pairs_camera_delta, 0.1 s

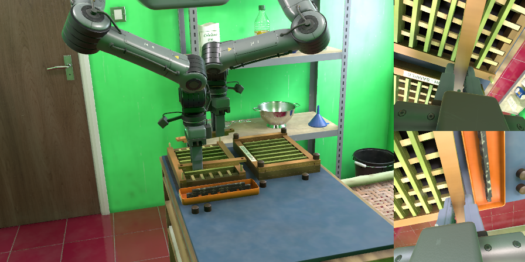R 0 95 1261, 5 94 32, 16 31 -94, 19. L 71 2 1437, 5 95 32, -35 -29 89, 19. Base. Camera 594, -5 -94 -33

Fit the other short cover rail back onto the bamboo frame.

R: position x=-1 y=+7 z=+9 rotation rx=-0.1 ry=-2.4 rz=-0.8 grip=-19 | L: position x=-21 y=-13 z=+47 rotation rx=+0.5 ry=+3.9 rz=+0.9 grip=-19 | base forward=+0 left=+0 turn_left=+0.0
